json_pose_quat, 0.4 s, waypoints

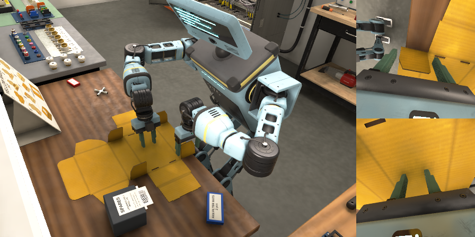R 510 28 826, 0 21 -98, -100 0 1, 40. L 394 154 844, 0 0 -100, 100 1 0, 84. Base. Camera 904 826 1688, -43 -64 -63, -85 52 5
{"right": {"position": [0.510, 0.028, 0.826], "rotation": [0.074, -0.702, 0.704, 0.078], "gripper": 0.040}, "left": {"position": [0.394, 0.154, 0.844], "rotation": [0.000, -0.704, -0.711, -0.001], "gripper": 0.084}, "base": [0.000, 0.000, 0.000]}

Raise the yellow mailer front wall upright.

{"right": {"position": [0.510, 0.028, 0.806], "rotation": [0.070, -0.701, 0.706, 0.077]}, "left": {"position": [0.397, 0.154, 0.842], "rotation": [0.004, -0.707, -0.707, -0.005]}, "base": [-0.001, 0.000, 0.000]}
